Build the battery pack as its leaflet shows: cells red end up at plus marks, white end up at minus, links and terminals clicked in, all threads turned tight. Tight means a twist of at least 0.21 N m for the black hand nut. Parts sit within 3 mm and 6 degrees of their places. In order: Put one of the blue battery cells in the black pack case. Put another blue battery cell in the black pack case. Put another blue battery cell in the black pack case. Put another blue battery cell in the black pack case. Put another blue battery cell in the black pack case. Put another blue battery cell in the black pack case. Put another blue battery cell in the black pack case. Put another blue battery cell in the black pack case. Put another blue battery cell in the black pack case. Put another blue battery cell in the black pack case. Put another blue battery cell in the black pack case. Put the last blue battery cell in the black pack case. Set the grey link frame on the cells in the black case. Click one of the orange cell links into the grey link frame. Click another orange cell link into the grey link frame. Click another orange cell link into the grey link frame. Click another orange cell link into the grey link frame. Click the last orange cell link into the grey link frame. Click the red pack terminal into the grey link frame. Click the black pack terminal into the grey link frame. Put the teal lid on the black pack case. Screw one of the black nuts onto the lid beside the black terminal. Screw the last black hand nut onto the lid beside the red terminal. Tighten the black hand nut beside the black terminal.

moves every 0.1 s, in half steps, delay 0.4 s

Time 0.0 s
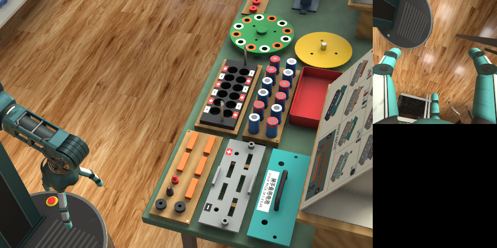C547 R399778444500600500589500454148t500416653i573542653m427542653e361693465

hold
R508494498498506498500t500506500i495497500m505497500
R522486494494514494500t500512500i490494500m510494500
R534480491490522490500i490494500m510494500
R538476489488528486500t500509500i491495500m509495500
R540472491488530486500t500506500i491495500m509495500
R538472493488532486500t500505500i491495500m509495500
R534472495490532486500t500505500i491495500m509495500
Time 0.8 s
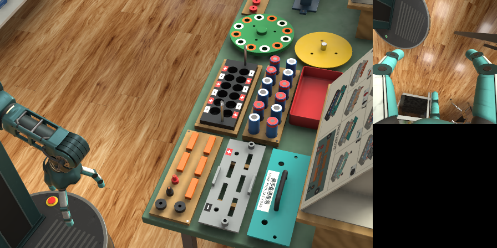C547 R403775443504600496584494446131t500426653i564537653m436537653e361693465

R526470499494532488500t500507500i491495500m509495500
R522468502496534490500t500508500i490495500m510495500
R518468504496536492500t500508500i490494500m510494500
R514466506498536494500t500508500i490494500m510494500
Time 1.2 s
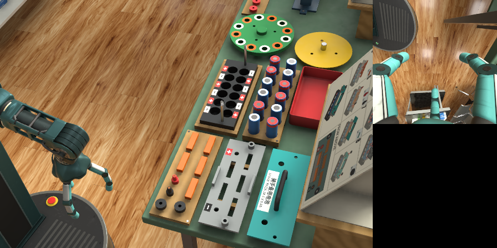C547 R411770441511598486570482431113t500433653i555532653m445532653e360694466

R510466508500534494500t500508500i490494500m510494500
R506464508500534494500t500508500i490494500m510494500
R504464508500536496500t500508500i489494500m511494500
R504462508500536498500t500511500i489494500m511494500
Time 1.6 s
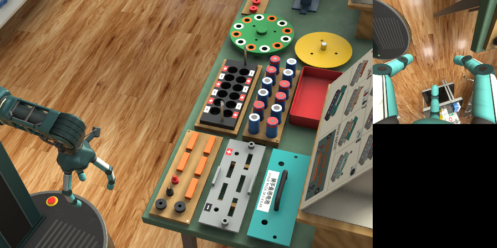C547 R416763441513597479548476416090t500442653i544526653m456526653e358694467

R504462508500536498500t500512500i495497500m505497500
R504462508500536496500t500512500i495497500m505497500
R506464508500534492500t500513500i496498500m504498500
R508468506500534490500t500505499i492496498m508496498
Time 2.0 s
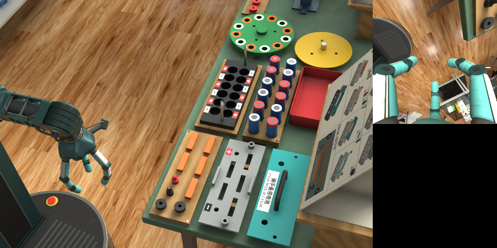C547 R417755443510597476523474406066t500451653i532519653m468519653e355695469

R512470504498534488500t500515495i479488491m521488491
R514472504498534486500t500503500i500500499m500500499
R514472504498532486500t500509498i493496497m507496497
R512472504498532484500t500497502i511506504m489506504
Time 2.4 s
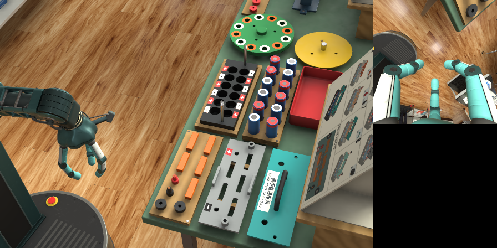C547 R418746445508596474493474404044t500468653i525514653m475514653e353695470

R512474504500532482500
R510474504502532482500
R510474504502532482500t500498501
R508474504502530482500
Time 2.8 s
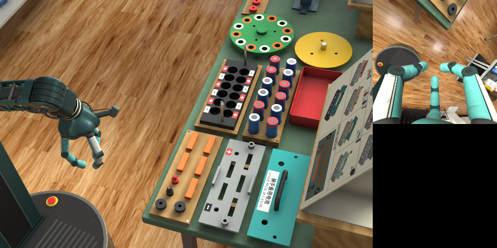C547 R421740446510595470470475408027t500475651i517510649m483510649e351695471

R506474504502530482500
R506474506504530482500
R504474506506530480500
R502472504506530480500
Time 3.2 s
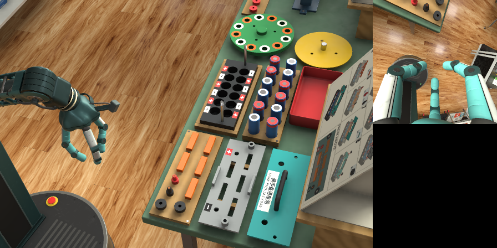C547 R423734447515594469445482418040t500471652i525514652m475514652e346695473

R500472506508530480500
R500472506508528480500
R500472506508528482500
R498472506510528482500
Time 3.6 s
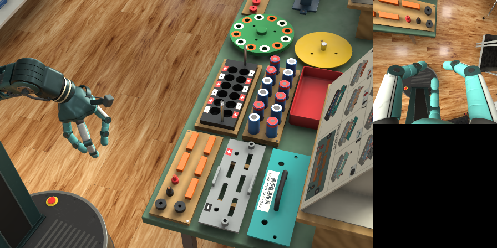C547 R424729448521593468426494433041t500471653i525514652m475514652e341695475

R496474504512526482500
R496482502508518488500
R500492502
R500498500500500498500
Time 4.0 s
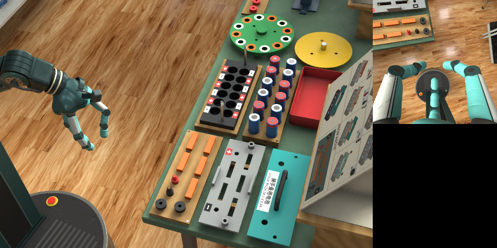C547 R424722449527591470414509450041t500471653i525514652m475514652e336695477

R500500500
hold
R500506500
R500520500e500518500
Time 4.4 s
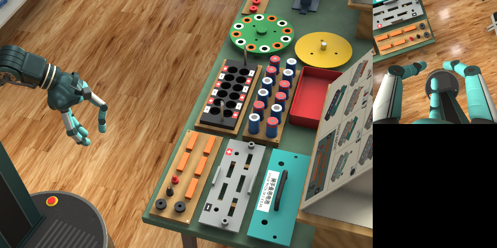C547 R424719450531591471410518460041t500471653i525514652m475514652e332695478

R500534500e502536500
R500536500e502544498
R502528500e502534498
R500514500
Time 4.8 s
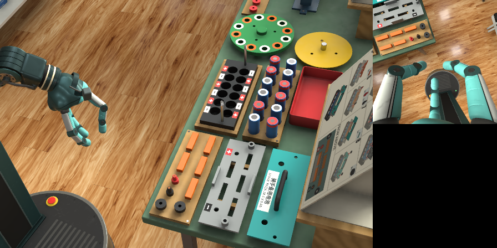C547 R424720450531591471410518460041t500471653i525514652m475514652e332694478

R500504500
hold
hold
hold
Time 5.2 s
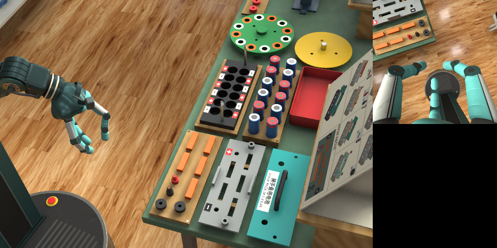C547 R424727450531591471410518460041t500471653i525514652m475514652e332702478

B500500501
B501500505
B503500512
B504500519
B506500525
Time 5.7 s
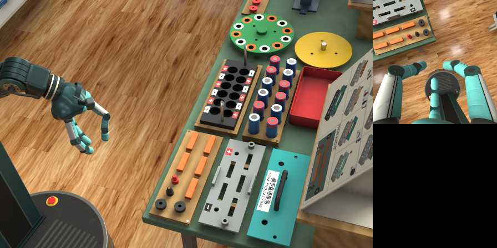C547 R424727450531591471410518460041t500471653i525514652m475514652e332702478

B507500530
B508500536
B510500543
R500500502 B512500549
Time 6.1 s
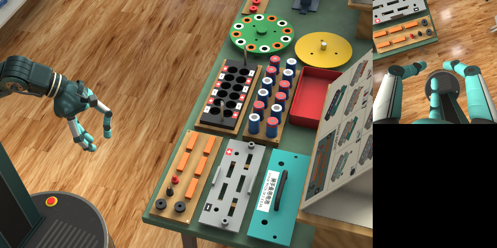C547 R426727453532591472412518457041t500471653i525514652m475514652e334702477

B512501553
B513501558
B515501562
B516501566
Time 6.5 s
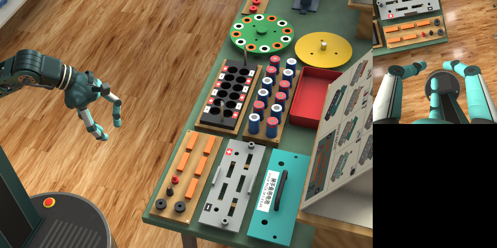C547 R432727462535591476416518448041t500471653i525514652m475514652e337702477

B516501570
B517501574
B518501577
B518502580
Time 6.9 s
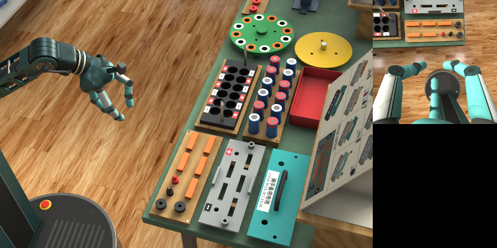C547 R439727478538591482427518435041t500471653i525514652m475514652e343702476

B519502582
B519502583
B520502583
R499500501 B520502584
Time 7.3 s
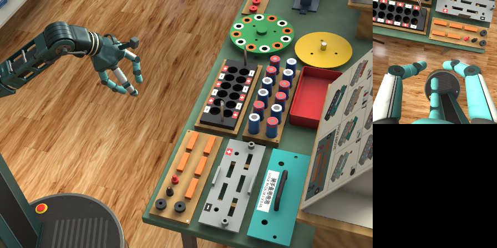C547 R445727500541591491443518420041t500471653i525514652m475514652e351702477

B520502585
B519502585
B519502583
B519502582
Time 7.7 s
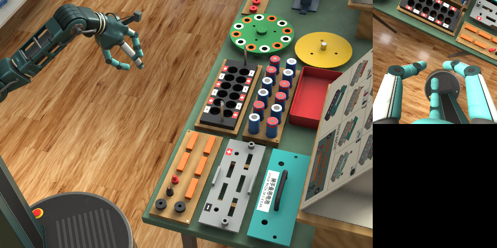C547 R444727527542591502465518408041t500471653i525514652m475514652e359702481

B519502580
B518502578
B518502575
B517502572
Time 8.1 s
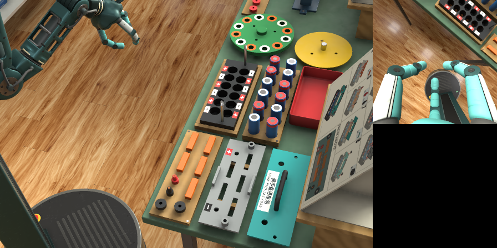C547 R437727553540591512489518402041t500471653i525514652m475514652e367702486

B516502568
B515501565
B514501561
B513501557
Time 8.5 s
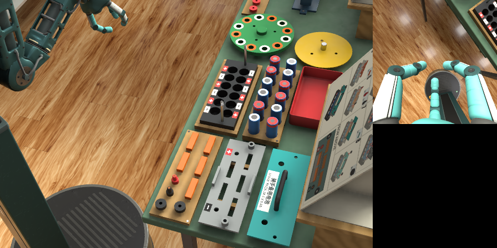C547 R425727574536591522513518403041t500471653i525514652m475514652e373702493

B512501552
R502500500 B510501546
B509501541
B508501536
